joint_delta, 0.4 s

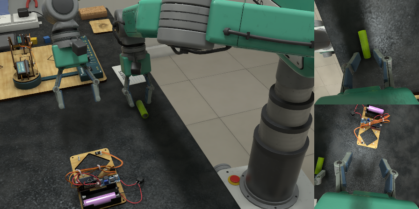R joints 119 -4 32 70 4 -46 98, 582 32 875, -7 50 -87, 99 14 0, 69. L joints 99 -13 65 77 -74 -81 1, 425 -72 780, -3 25 -97, 99 11 0, 34. Torso joints 226. Base. Camera 550 752 1371, -17 -79 -59, -98 21 0

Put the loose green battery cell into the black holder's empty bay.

R499500500498500499500500 L491495490493496509499500 B500500500
